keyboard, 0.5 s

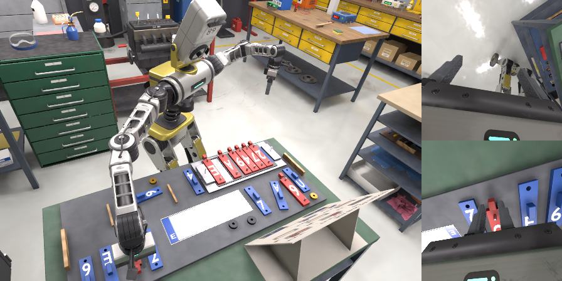R -165 806 371, 0 100 0, -90 0 -43, 25. L 374 675 1319, 0 100 0, -32 0 -95, 110. Base. Camera 860, 4 63 77, 100 -7 0

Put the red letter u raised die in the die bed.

R> f17 w1 e1
